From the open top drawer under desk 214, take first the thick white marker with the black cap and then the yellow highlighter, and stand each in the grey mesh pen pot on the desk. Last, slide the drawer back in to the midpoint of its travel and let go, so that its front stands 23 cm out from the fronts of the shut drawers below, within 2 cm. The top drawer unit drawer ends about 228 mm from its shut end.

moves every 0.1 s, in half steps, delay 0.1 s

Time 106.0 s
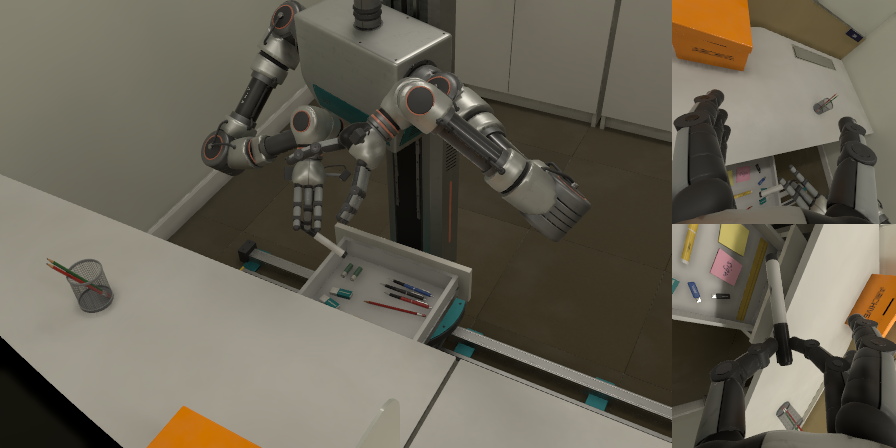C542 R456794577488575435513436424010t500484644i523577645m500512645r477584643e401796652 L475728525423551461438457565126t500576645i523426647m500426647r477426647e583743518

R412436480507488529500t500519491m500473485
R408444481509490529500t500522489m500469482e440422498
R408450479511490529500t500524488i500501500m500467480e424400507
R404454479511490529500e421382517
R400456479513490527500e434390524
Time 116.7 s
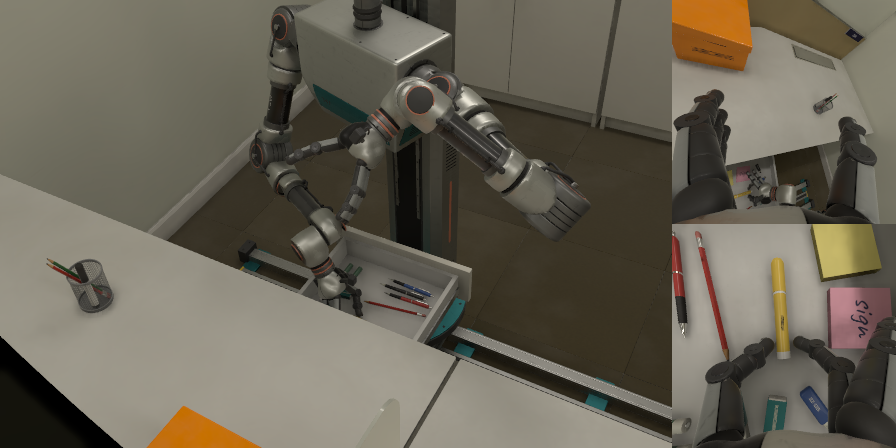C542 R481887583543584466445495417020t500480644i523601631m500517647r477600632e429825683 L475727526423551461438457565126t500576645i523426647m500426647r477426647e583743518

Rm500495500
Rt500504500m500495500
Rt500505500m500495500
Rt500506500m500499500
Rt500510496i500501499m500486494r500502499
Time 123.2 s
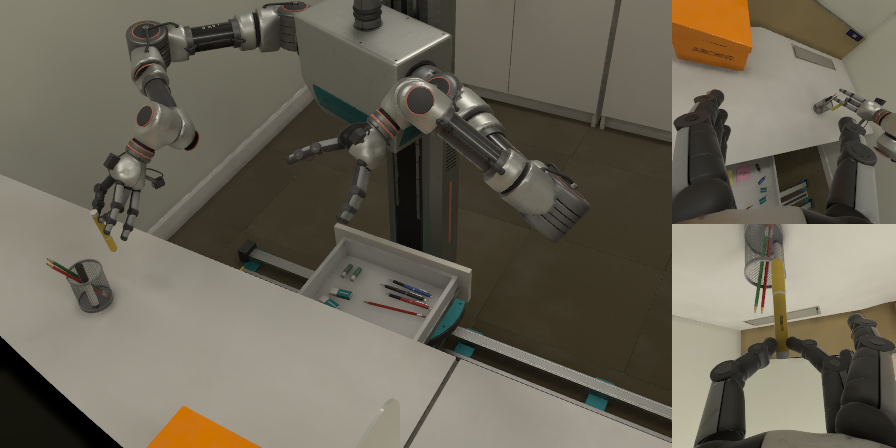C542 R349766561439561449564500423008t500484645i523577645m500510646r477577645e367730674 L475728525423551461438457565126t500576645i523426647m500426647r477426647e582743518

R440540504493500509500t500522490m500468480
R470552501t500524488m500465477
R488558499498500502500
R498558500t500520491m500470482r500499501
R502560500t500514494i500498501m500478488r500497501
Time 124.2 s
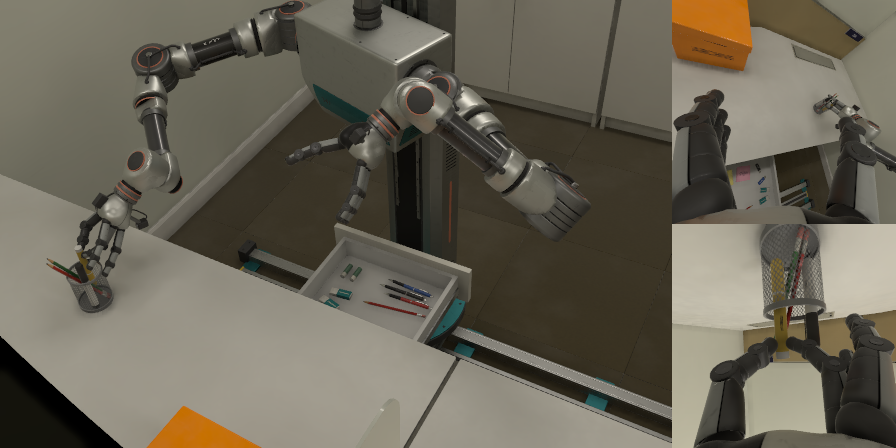C542 R335793562435554446564500423008t500484645i523576646m500510646r477576646e366748676 L475728525423551461438457565126t500576645i523426647m500426647r477426647e582743518

R500516502t500501500i500499501m500498500r500499500
Rt500499500m500501500
Rt500499499m500501499
Rt500498499m500501499
Rt500497500m500502500
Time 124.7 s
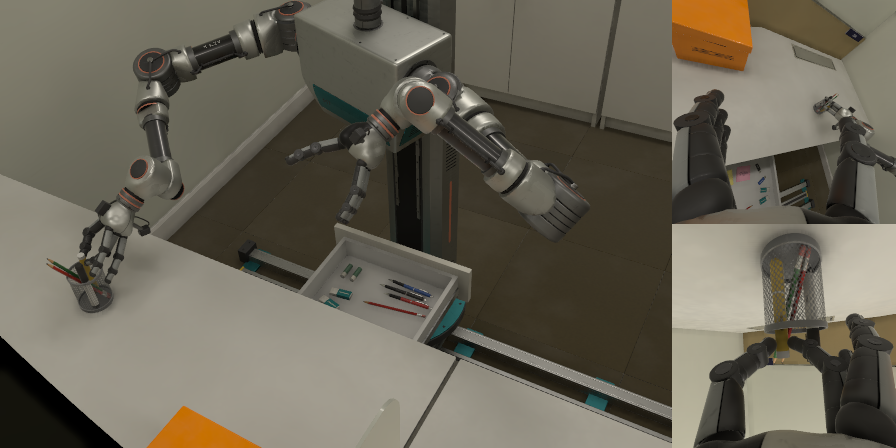C542 R335797562435554446564500423012t500482645i523576646m500512647r477575646e367750676 L475728525423551461438457565126t500576645i523426647m500426647r477426647e582743518

R500500500t500492500i500509496m500510500r500509496
Rt500491500i500517491m500512500r500517491
Rt500494500i500518489m500510500r500514492
Ri500515490r500513491
Ri500510492r500511493
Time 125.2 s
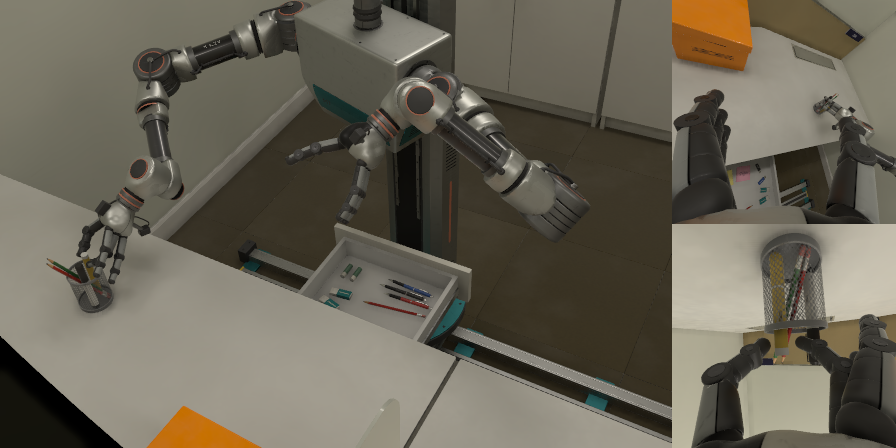C542 R335797562435554446564500423030t500474645i523590639m500522646r477589639e367750676 L475728525423551461438457565126t500576645i523426647m500426647r477426647e582743518

Ri500508494
Rm500501500r500506495
Rr500503497
Ri500504496r500504497
hold
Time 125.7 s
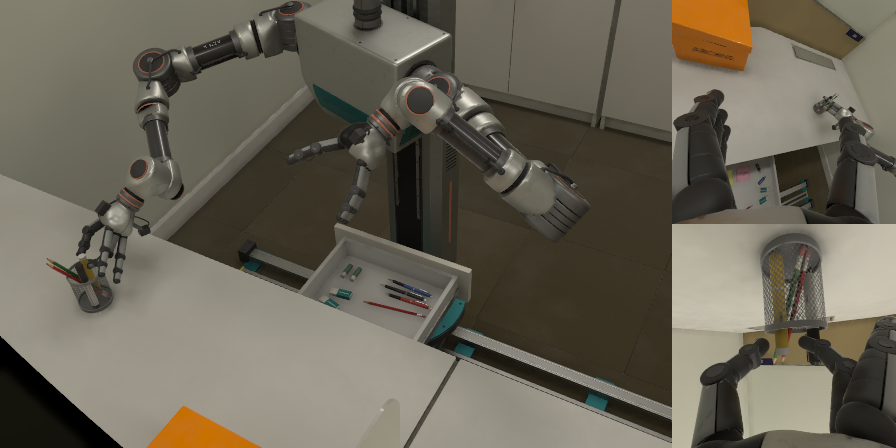C542 R335797562435554446564500423034t500473645i523600632m500525647r477599633e367750676 L475728525423551461438457565126t500576645i523426647m500426647r477426647e582743518

Rr500503497
Ri500503498
hold
Ri500503497
hold
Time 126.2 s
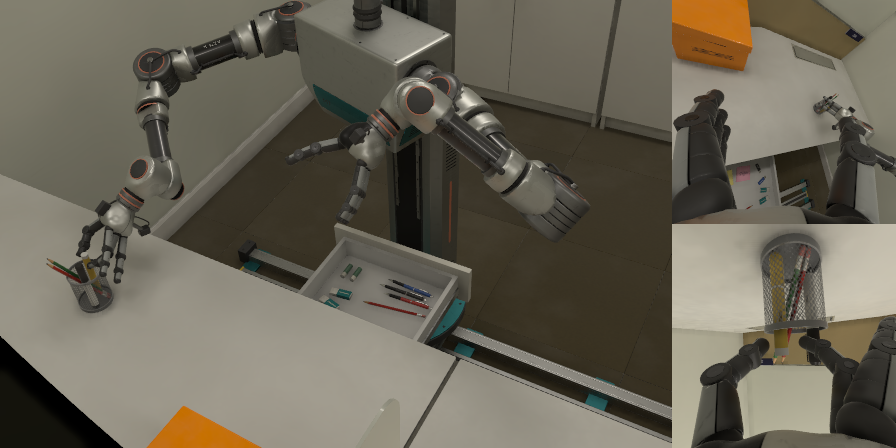C542 R335797562435554446564500423034t500473645i523601631m500525647r477602629e367750676 L475728525423551461438457565126t500576645i523426647m500426647r477426647e582743518

hold
hold
hold
hold
hold
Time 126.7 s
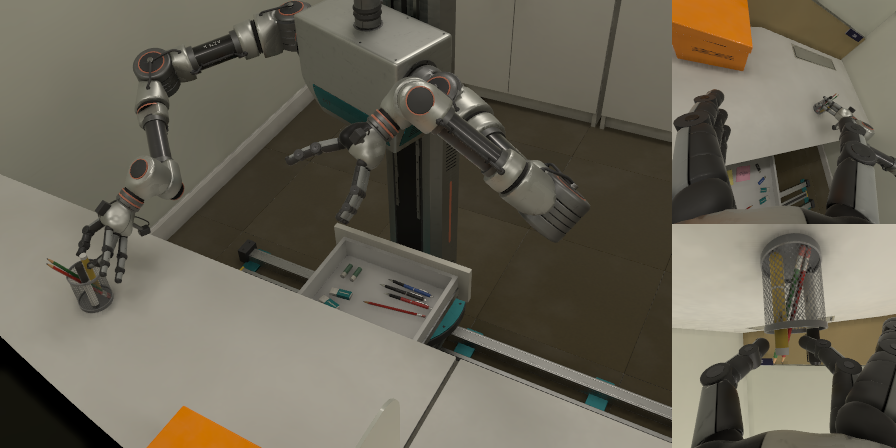C542 R335797562435554446564500423034t500473645i523603629m500525647r477602629e367750676 L475728525423551461438457565126t500576645i523426647m500426647r477426647e582743518

hold
hold
R500484500
R500466500
R502446504
R511432507t500497500m500503500
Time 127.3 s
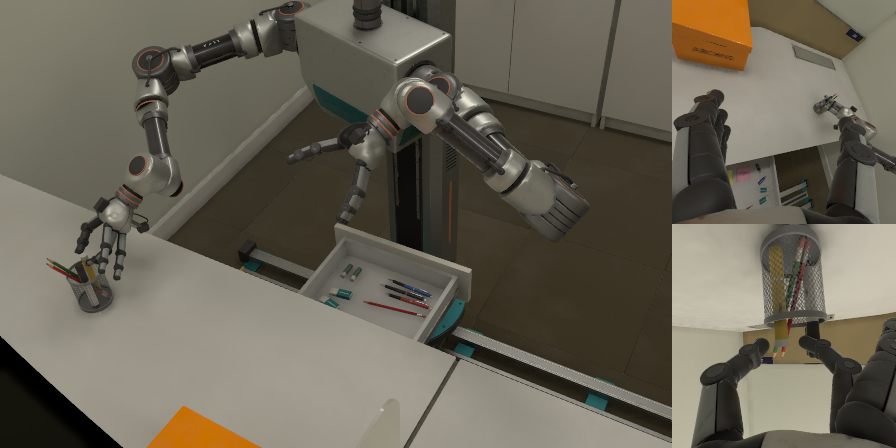C542 R335793562435554446564500423034t500473645i523603629m500525647r477602629e366747677 L475728525423551461438457565126t500576645i523426647m500426647r477426647e582743518

R525420514500500498500t500496500m500504500
R544418518499502494500e493446515
R572448519501508486500
R596484519504510478500
R606508516504512474500
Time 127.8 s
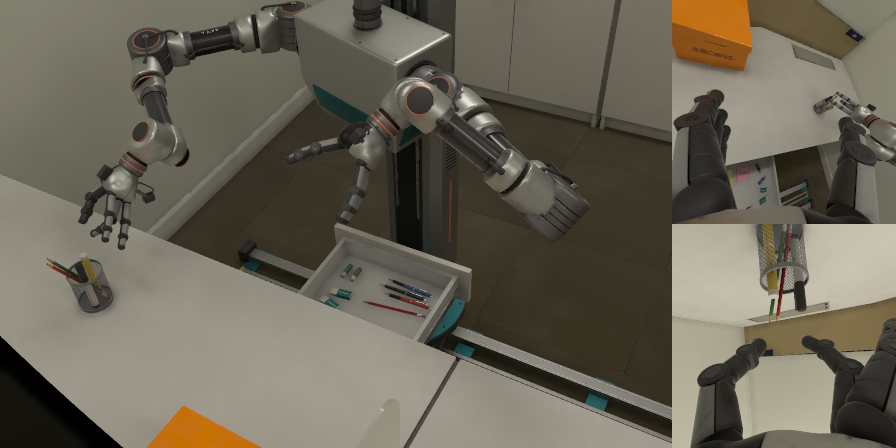C542 R345776566437557447562496422041t500470645i523603629m500529647r477602629e365737680 L475727525423551461438457566126t500576645i523426647m500426647r477426647e582744518

R608520514504512474500
R606524514504512474500e509502469
R606524514503512472500e509502467
R608526516503512472500e511508465
R608526514504512474500
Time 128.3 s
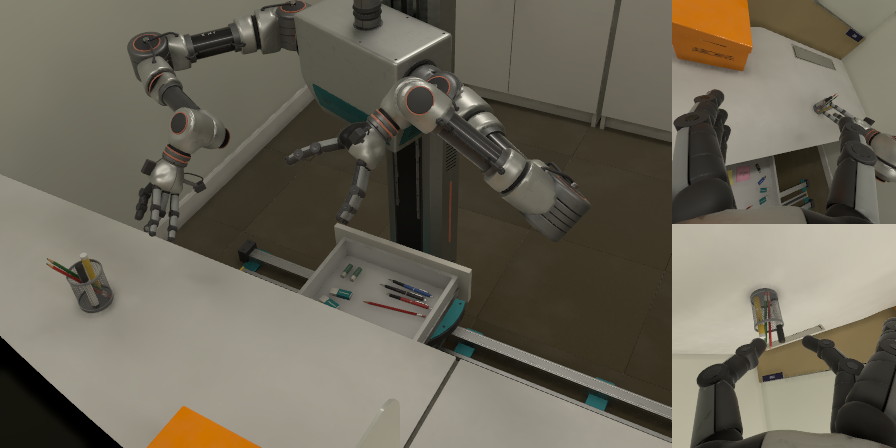C542 R377781571449574455550483415042t500470645i523603629m500529647r477602629e367738672 L475728525423551461438457565126t500576645i523426647m500426647r477426647e582743518

R606524514504512474500
R606524516503512472500
R606526516503512472500
R606524516504512474500e520520458
R604526518504512474500e521524462
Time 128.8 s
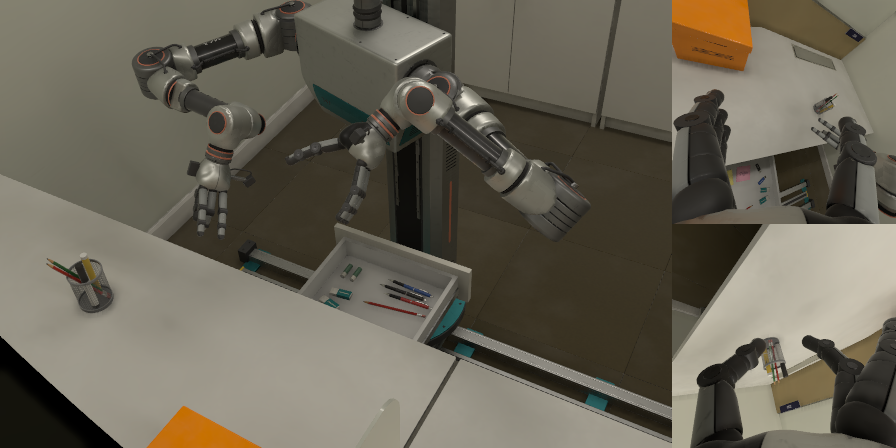C542 R406787575465585462534474410042t500470645i523603629m500529647r477602629e372744661 L475728525423551461438457565126t500576645i523426647m500426647r477426647e582743518

R602530520503512472500e521532466
R599534525503512470500
R597534527503512470500
R595538531503512470500
R594542535503512470500
